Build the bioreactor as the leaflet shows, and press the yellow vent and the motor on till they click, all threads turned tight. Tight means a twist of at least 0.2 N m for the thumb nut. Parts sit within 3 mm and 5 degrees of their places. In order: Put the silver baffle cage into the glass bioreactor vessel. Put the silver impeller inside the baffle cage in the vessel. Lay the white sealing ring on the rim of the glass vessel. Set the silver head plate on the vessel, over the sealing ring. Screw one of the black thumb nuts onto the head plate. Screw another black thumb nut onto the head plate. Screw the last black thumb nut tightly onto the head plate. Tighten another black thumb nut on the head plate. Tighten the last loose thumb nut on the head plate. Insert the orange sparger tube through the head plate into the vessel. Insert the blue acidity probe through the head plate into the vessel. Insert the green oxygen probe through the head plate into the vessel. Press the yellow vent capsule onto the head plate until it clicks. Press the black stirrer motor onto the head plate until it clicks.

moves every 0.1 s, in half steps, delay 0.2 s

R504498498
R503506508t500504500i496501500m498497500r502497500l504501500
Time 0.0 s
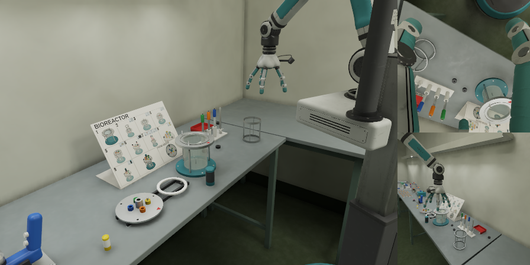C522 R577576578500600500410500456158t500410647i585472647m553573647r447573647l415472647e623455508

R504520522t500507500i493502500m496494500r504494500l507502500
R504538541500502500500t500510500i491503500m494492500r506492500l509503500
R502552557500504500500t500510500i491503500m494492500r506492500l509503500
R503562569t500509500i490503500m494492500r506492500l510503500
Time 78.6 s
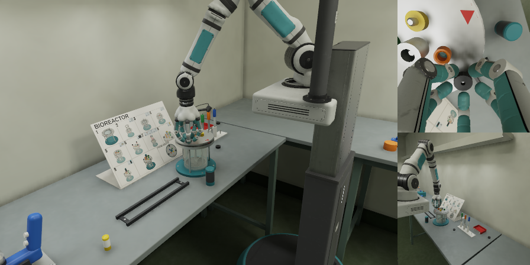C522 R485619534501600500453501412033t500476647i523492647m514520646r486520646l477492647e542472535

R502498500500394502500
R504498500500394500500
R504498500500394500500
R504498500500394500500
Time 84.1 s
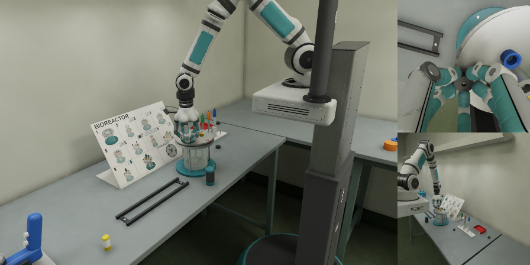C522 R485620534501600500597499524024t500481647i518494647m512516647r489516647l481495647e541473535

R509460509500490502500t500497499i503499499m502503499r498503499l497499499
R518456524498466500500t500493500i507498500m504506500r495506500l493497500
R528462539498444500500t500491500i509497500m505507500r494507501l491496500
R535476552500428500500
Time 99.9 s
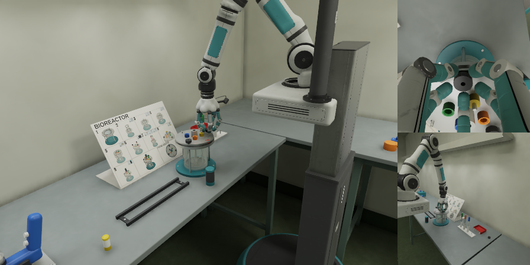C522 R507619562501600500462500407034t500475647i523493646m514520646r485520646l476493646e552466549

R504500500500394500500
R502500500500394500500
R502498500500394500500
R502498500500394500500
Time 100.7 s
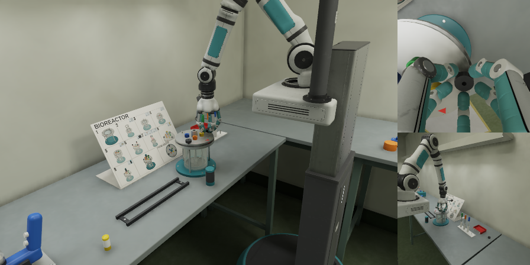C522 R507619562500600500587500451033t500475647i523493646m514520646r486519646l477492646e552466549

R502500500t500502500i499500500m499499500r501499500l501501500
R502502502498500498500t500505500i496501500m497496500r502497500l504502500
Rt500505500
R502502500500508500500t500505500i496501500m497496500r503497500l504502500
R502500500500544500500t500505500i496501500m497496500r503497500l504502500
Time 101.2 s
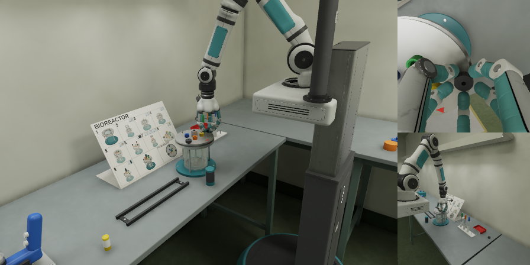C522 R507620562500600500588500452030t500477647i522493646m514519647r486519646l479493646e552466549

R504498500500584500500t500501500i496501500m500499500r503497500l504501500
R504500500500602500500t500503499i497501499m497497498r501497499l503500499
R504500500500606500500t500508496i491503495m493492494r505492495l509502495
R504500500500606500500t500512493i486506491m489487491r508488491l515504491
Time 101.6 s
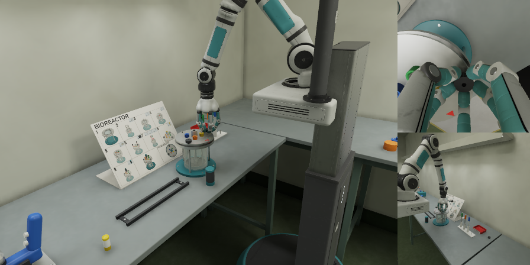C522 R507620562500600500560499420024t500480648i519493647m512516647r489517647l481494647e551466550

R504500500500606500500t500513492i485506490m489486490r509487490l516504490
R504498500500606500500t500512493i486505491r509488491
R502498500500606500500r509488492l515504491
R502498498500606500500t500511494m489487491
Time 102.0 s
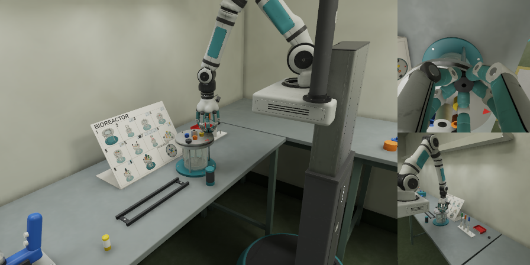C522 R507620562500600499496499400021t500482646i518494646m512515646r489515646l483495646e551466550

R502496500500606500500
R502498500500606500500
R502498500500606500500
R502496500500606500500
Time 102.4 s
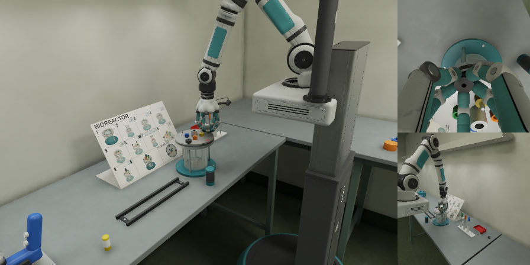C522 R507620562500600500426500433021t500482646i518494645m512515646r489515645l483495646e551466550

R502498500500606500500
R502498500500606502500
R502498500500606502500
R502498500500606500500
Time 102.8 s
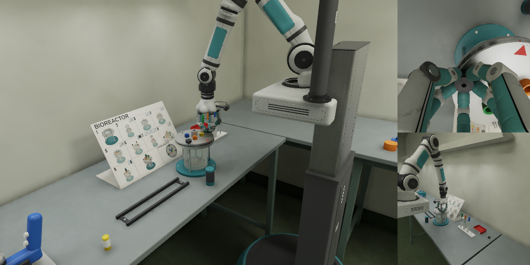C522 R507620562500600500400500506021t500482646i518494645m511515646r489515645l483495646e551466550

R502498500500606500500
R502498500500606500500
R502498500500606500500
R502498500500606500500
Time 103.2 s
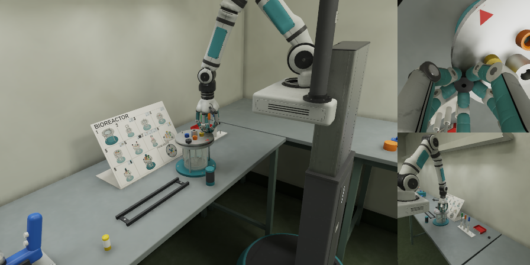C522 R507620562500600500442500581021t500482646i518494645m511515646r489515645l483495646e551466549

R502498500500606500500
R502498500500606500500
R502498500500606502500
R502498500500606502500
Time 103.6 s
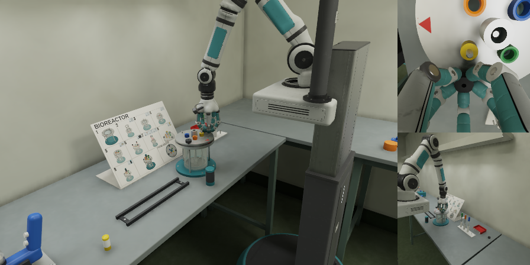C522 R507620562501600500517500599021t500482646i518494645m511515646r489515645l483495646e551466549

R504498500500606500500
R504498500500606500500i486504492m488487490r510489492l515503491
R504498500500606500500
R504498500500606500500
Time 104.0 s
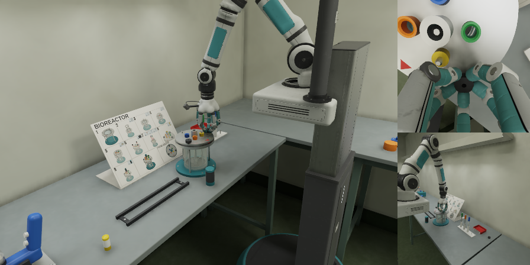C522 R507620562500600500576500565021t500482646i518494645m511515646r489515645l483495646e551466549

R504498500500580500500
R504498500500536500500
R504498500500508500500
hold
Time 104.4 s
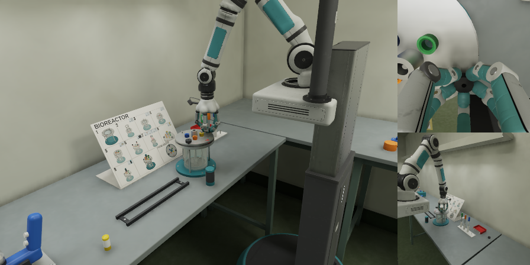C522 R507620562500600500600500499021t500482646i518494645m511515646r489515645l483494645e551466550

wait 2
R504496500t500508496i490503495m491491494r507492495l511503495
R504494500t500502499i497501499m497497499r502498499l503501499
R504492500t500499500i501500500m500501500r500501500l499500500
R504488500500494502500
R502490500500456502500t500500499i500500499m500501499r500501499l500500499
